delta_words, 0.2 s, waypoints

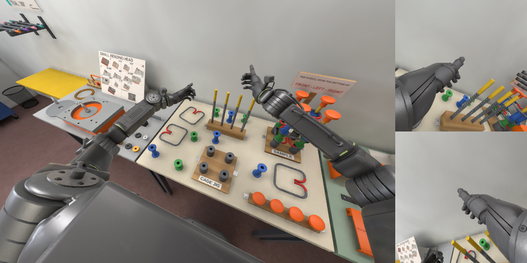R 168 289 507, -80 18 57, 58 0 82, 0, tips 54 81 67, 19 68 89, 4 70 93, -11 66 89, -26 57 76. L -14 411 555, 97 18 -19, -19 0 -98, 0, tips 54 -81 67, 19 -68 88, 4 -71 94, -11 -66 89, -26 -58 77. Base. Camera 642, 0 78 63, 100 0 0

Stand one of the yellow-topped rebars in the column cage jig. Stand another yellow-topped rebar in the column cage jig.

R right 1 up 2 away 11 tipaway 7 cw 2 tipleft 10t499500500i500500500m500500500r500500500l500500500 L right 39 down 22 away 22 tipnear 2 ccw 2 tipright 12t499500499i500500500m500500500r500500500l499500500
